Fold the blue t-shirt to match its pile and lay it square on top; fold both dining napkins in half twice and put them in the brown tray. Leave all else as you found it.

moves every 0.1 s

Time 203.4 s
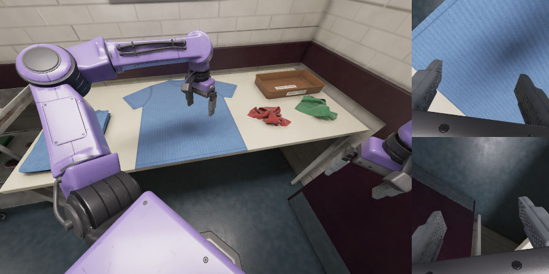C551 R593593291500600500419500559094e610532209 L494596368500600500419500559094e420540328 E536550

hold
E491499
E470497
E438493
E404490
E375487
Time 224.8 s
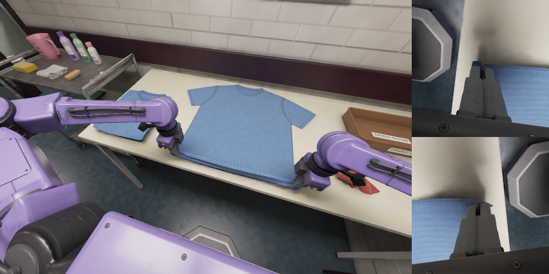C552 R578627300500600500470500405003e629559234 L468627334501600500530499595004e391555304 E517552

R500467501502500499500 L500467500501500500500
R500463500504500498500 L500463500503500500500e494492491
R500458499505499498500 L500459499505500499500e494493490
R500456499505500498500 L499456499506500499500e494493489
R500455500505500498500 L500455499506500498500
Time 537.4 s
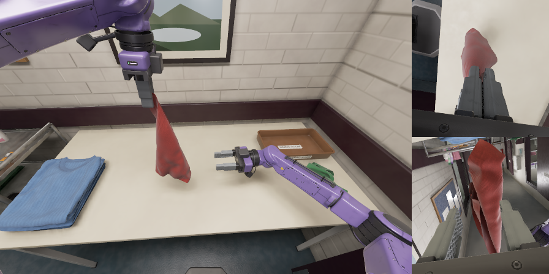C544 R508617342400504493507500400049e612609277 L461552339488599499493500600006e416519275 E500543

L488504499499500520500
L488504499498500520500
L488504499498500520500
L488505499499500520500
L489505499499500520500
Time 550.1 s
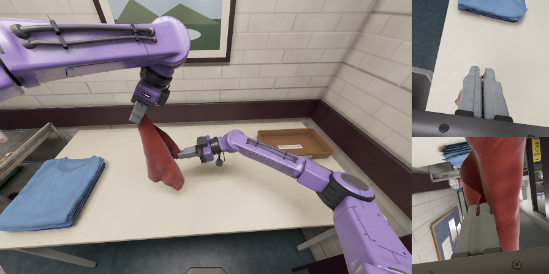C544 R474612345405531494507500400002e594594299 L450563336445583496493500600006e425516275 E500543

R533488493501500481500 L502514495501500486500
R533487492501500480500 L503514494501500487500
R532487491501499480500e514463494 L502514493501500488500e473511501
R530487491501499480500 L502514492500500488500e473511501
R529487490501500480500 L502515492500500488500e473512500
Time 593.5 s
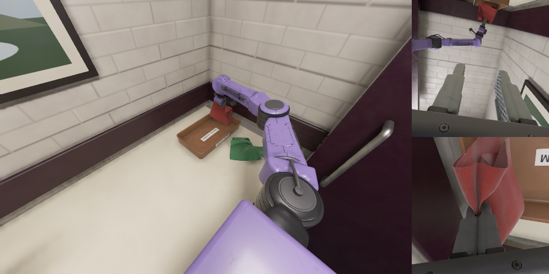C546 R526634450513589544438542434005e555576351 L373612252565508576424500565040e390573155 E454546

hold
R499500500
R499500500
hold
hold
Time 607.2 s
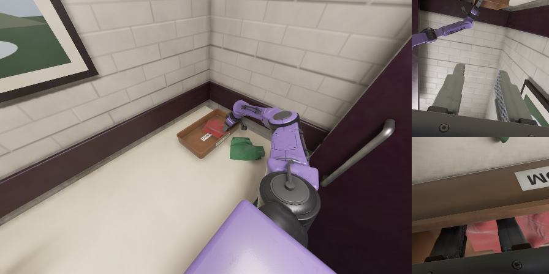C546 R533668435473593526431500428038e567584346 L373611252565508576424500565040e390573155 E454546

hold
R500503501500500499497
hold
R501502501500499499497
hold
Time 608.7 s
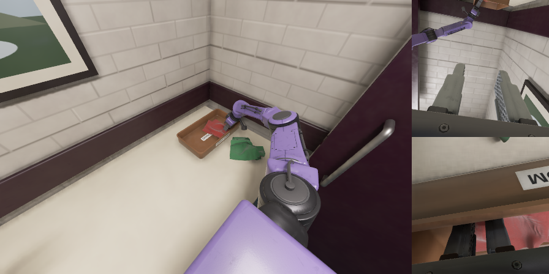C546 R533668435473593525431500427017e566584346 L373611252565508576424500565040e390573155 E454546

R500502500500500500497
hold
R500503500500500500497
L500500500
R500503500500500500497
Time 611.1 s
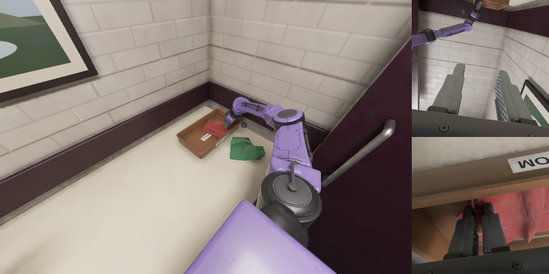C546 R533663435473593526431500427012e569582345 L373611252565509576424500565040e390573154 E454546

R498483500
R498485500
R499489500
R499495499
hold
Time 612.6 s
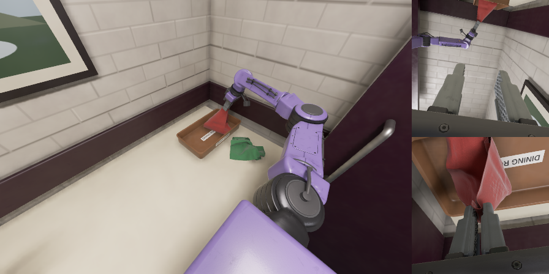C546 R528624432473593525433500426010e577574341 L373611252565509576424500565040e390573155 E454546

R491448491498491498500
R491448490498490498500
R490449489498490498500
R490450489498490498500e487491507
R487450487498490498500
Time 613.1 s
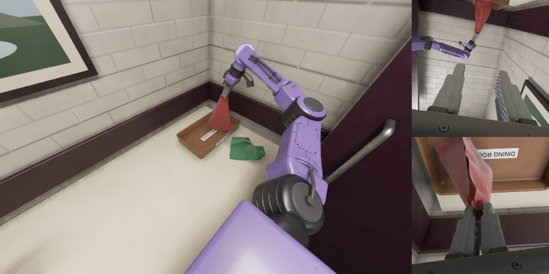C546 R524602428472594519444500417010e573569343 L373611252565509576424500565040e390573155 E454546

R487451485498490497500
R485451483499488497500 L500500501
R484453481499486496500 L501501501
R482455479498484495500 L502501503
R481457477498483494500 L503501505
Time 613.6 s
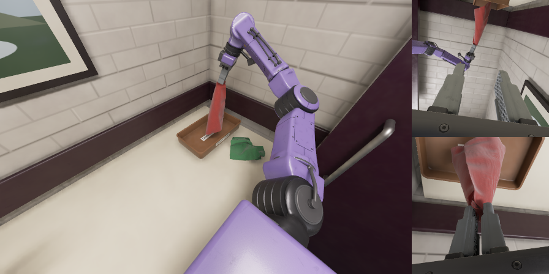C546 R516578419475596510464501407010e566562345 L373612253565509576424500565040e390573155 E454546

R479459474498482494500 L504501507
R478461472499482494500 L505502508
R476463470499482494500 L506502509
R475466468498482494500 L507502510
R472472466498482493500e484470492 L507501510
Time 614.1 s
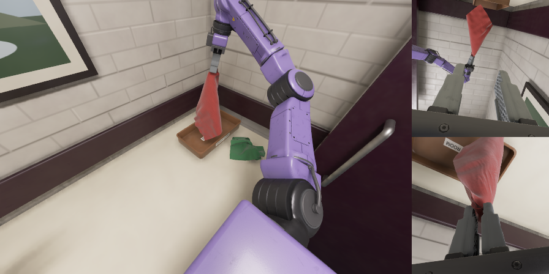C546 R505560405483598502492501400010e557551345 L376612257565508576424500565040e389572157 E454546

R471477465499481493500e488468489 L507502510
R470482463501482493500e492467486 L507501511
R469485462502483493500e491473487 L508501511
R468488462503484493500e489477489 L508501512
R467489462503484493500e486478489 L508501512
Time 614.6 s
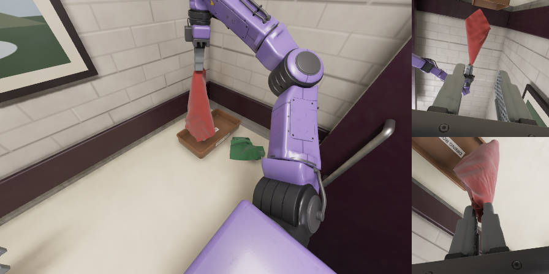C546 R491553388494600502520503402010e552538340 L379613263565508576424500565040e387571159 E454546

R466490462503485493500 L509501513
R466491462503485493500 L509501512
R466492461503485493500 L509501512
R467493462503485493500 L509501512
R466494462503486493500 L510501513
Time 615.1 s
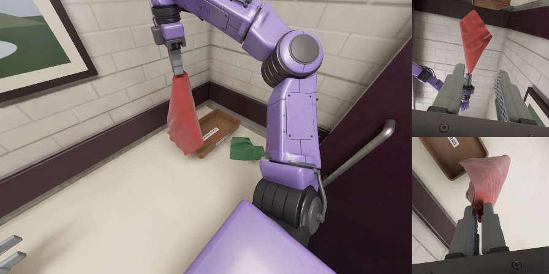C546 R475549370505600507544504410010e543529335 L384614269565508576424500565040e386571162 E454546

R466496462503486493500e474488490 L510501513
R466497462503486493500 L509501514
R466499462503486494500e472486484 L510501514
R466499462503489494500e470484480 L511501514501501499500
R465499461503492494500 L511501514
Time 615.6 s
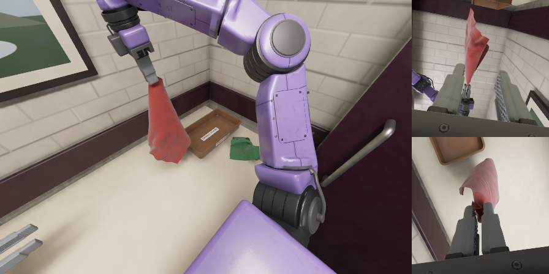C546 R461548354513598514560503420010e531522328 L388614274565508576424500565040e385570166 E454546

R465499461503493495500 L511501514501502499500
R465500462503493495500 L511502514501502499500
R465500463503494495500 L512502515501502499500
R466500462503494495500 L513501516502502499500
R465500462503494495500 L513501516502502498500
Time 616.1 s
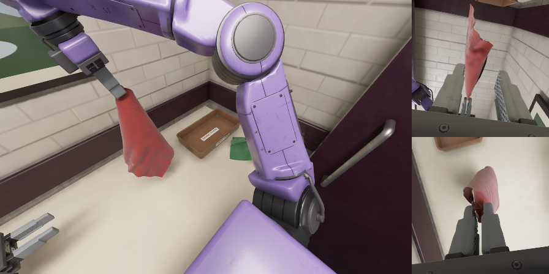C546 R445548337520596520569501427010e514518316 L393615281567505574426500568040e383570173 E454546

R467500464504494495500 L512502514
R477500476 L508501509
R490500489501498499500 L504500504
L502500501500500500500
hold
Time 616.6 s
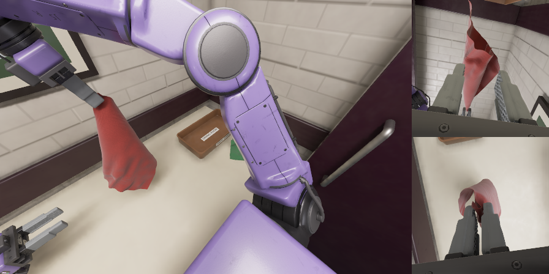C546 R436548327523594525573500431010e504518307 L397615285569503573427500569040e382571177 E454546

R502500501500500500500
hold
R499500499
L499500499
R500500499 L499500499
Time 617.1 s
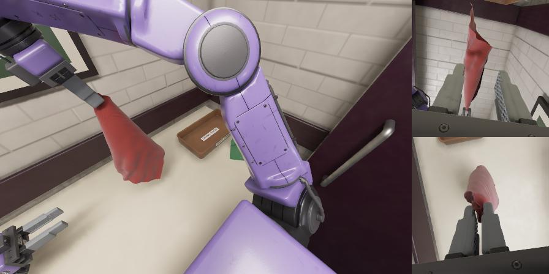C546 R436548327523594525573500431010e504518307 L397615285569503573427500569040e382571177 E454546

hold
hold
hold
E501500
E514499
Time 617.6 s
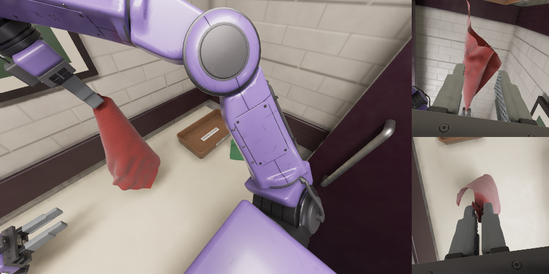C546 R436548327523594525573500431010e504518307 L397616285569503573427500569040e382571177 E454546

E541498
E576496
E607494
E625492
E627492
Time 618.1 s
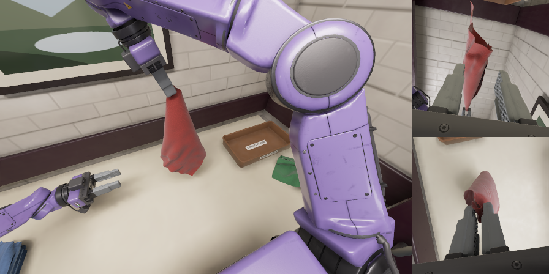C545 R484549345532594512535500406010e536519297 L430616324594503535465500594040e369571234 E480544

E611493
E579495
hold
hold
hold
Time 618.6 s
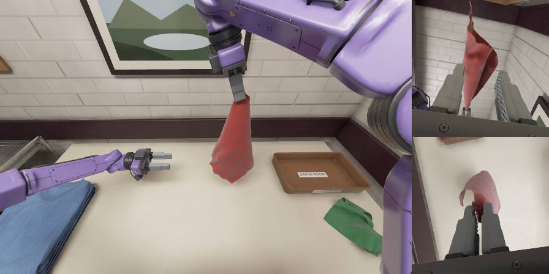C544 R522549343534594501502500400010e556519281 L465616342600503502498500600040e377572276 E500543

hold
hold
hold
hold
hold
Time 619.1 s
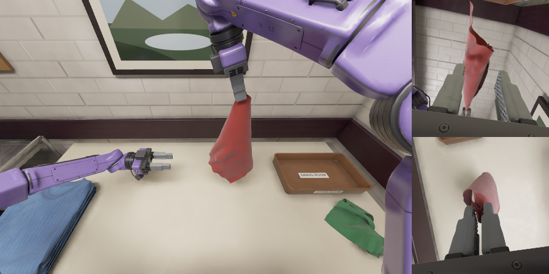C544 R523549343534594500501500400010e556519280 L466616342600503501498500600040e378572277 E500543

hold
hold
hold
hold
hold
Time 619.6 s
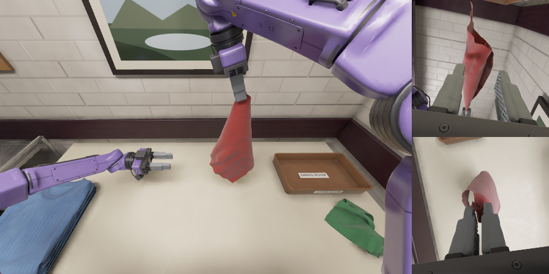C544 R523549343534594500501500400010e556519280 L466616342600503501498500600040e378572277 E500543

hold
hold
hold
hold
hold
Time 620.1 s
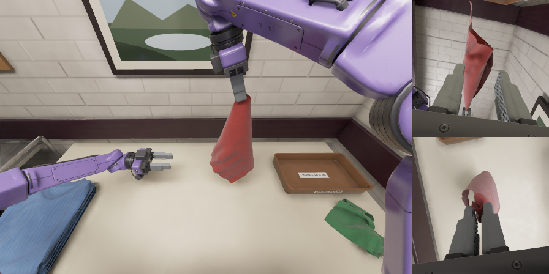C544 R523549343534594500501500400010e556519280 L466616342600503501498500600040e378572277 E500543

hold
hold
hold
hold
hold
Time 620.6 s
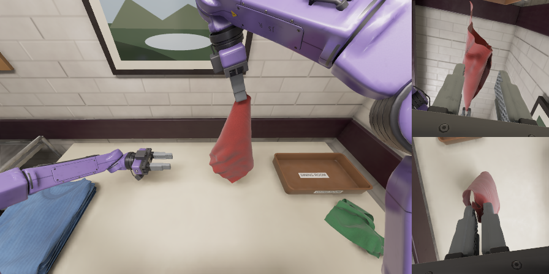C544 R523549343534594500501500400010e556519280 L466616342600503501498500600040e378572277 E500543

hold
hold
hold
hold
hold
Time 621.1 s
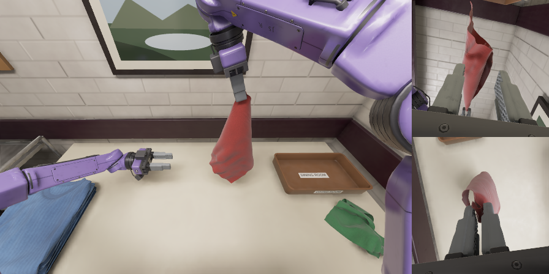C544 R523549343534594500501500400010e556519280 L466616342600503501498500600040e378572277 E500543

hold
hold
hold
hold
hold
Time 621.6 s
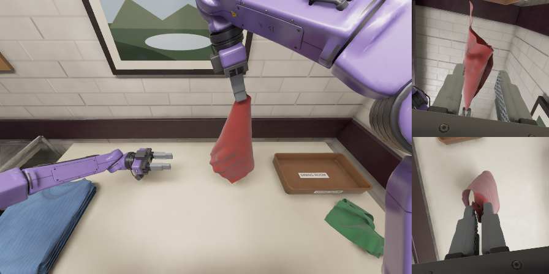C544 R523549343534594500501500400010e556519280 L466616342600503501498500600040e378572277 E500543

hold
hold
hold
hold
hold
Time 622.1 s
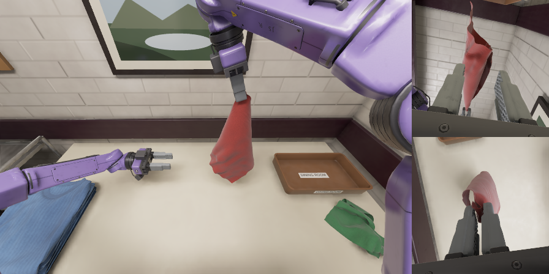C544 R523549343534594500501500400010e556519280 L466616342600503501498500600040e378572277 E500543

hold
hold
hold
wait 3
R498500500502499506500
R496499500505497513500
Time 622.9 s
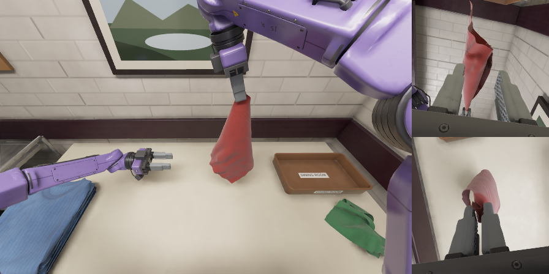C544 R522549343530595502502501400010e557519280 L466616342600503501498500600040e378572277 E500543

R495499500507496518500
R495498500508496519500
R494499501508496519500
R493498501508496519500
R492499501507496519500
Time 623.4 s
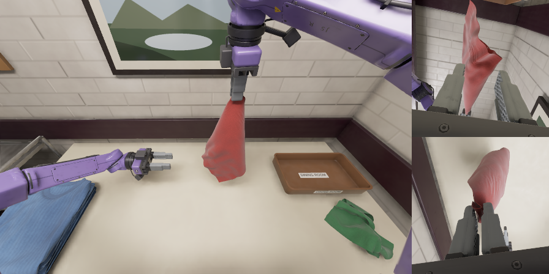C544 R519549343501599516506515401010e575520280 L466616342600503501499500600040e378572277 E500543

R493499500507496519500
R494499500507496518500
R494499500507496518500
R494499501508496519500
R493499501508496519500e534520499
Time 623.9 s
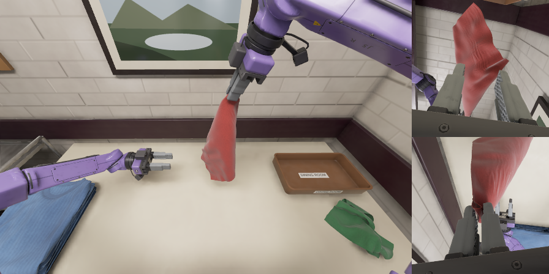C544 R516548344471592526506529404010e591526278 L466616342600503501499500600040e378572277 E500543

R493499501507496519500e532522500
R494498500507495518500
R494499501507495518500
R494499500507496517500
R496499500505498512500
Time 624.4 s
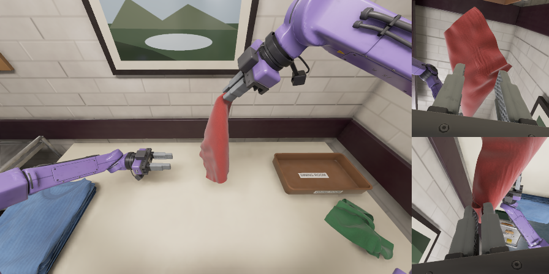C544 R513548344445576533502541409010e604536278 L465617342600503501498500600040e378572277 E500543

R498499500
hold
hold
hold
hold
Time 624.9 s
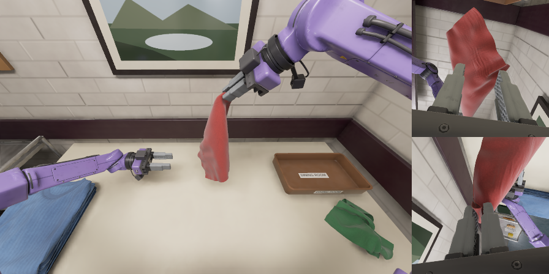C544 R513548344443575534501542409010e606537277 L466617342600503501498500600040e378572277 E500543

hold
R501500499
R502500499
hold
hold
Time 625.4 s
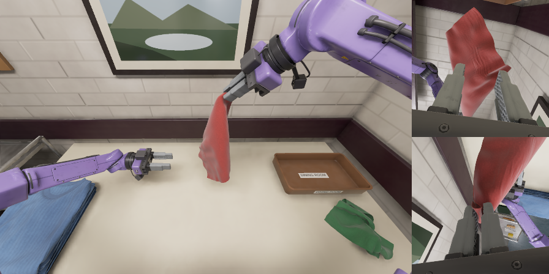C544 R513548344443575534501542409010e607537277 L466617342600503501499500600040e378572277 E500543

hold
hold
hold
hold
hold
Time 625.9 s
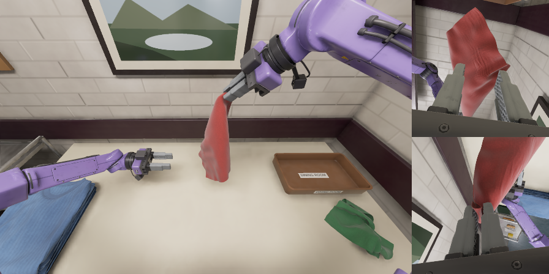C544 R513548344443575534501542409010e607537277 L466617342600503501498500600040e378572277 E500543

hold
hold
hold
hold
hold
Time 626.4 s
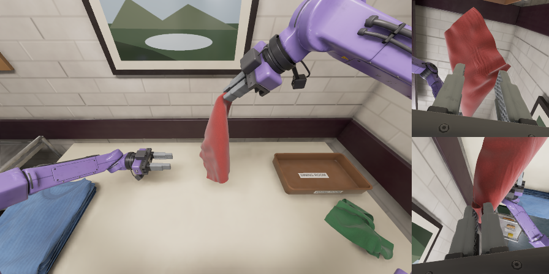C544 R513548344443575534501542409010e606537277 L466617342600503501498500600040e378572277 E500543

hold
hold
hold
hold
hold
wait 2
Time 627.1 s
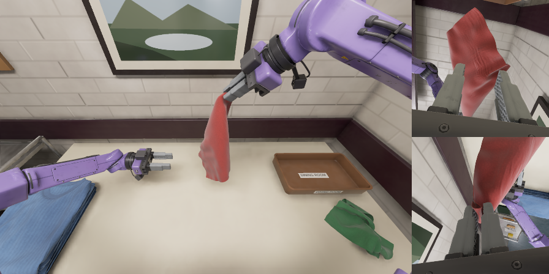C544 R513548344443575534501542409010e606537277 L466617342600503501498500600040e378572277 E500543

R501501498500492501500 L501499497
R501502496500485501500 L501498493
R502503495500480501500 L502498491
R502503495500480500500 L502498490
R501503494500480500500 L502498490
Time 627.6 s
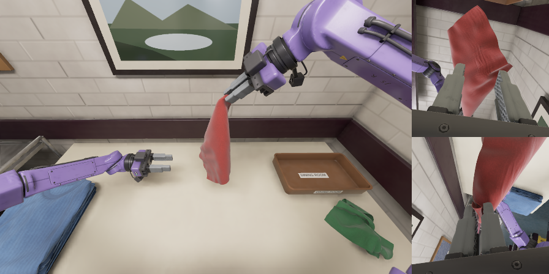C544 R514549342436574521520542412010e607541280 L466616339600504502498500600040e376571275 E500543

R501503494500480500500 L501497490
R501503494500479500500 L501497491
R502504495500479500500e492510514 L501498491
R502504495500480500500 L502498491
R501504495500480500500 L502498491
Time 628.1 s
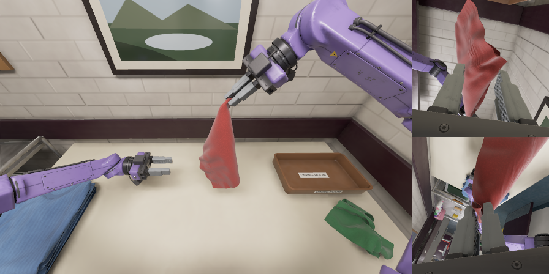C544 R515550340433574499548542423010e604545285 L467615335600503502498500600040e374571271 E500543

R501503494500480500500 L502497490
R501503494499480500500 L501498490
R501503494500480500500 L501498490
R501503495500480500500 L501498491
R501504495500480500500 L501498491
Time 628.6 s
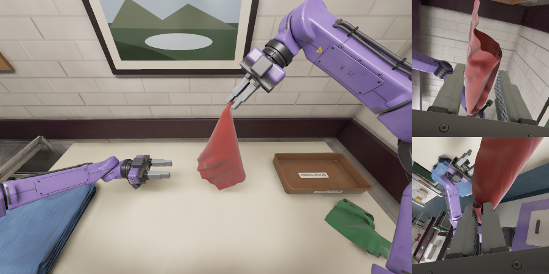C544 R515552337437574478570543442010e598546290 L467614331600503502498500600040e372571268 E500543

R501503495500480500500 L501498490
R501504494500480500500 L502498490
R502503494500480500500 L502498490
R502504494500480500500 L502497491
R501503495500481500500 L502497491
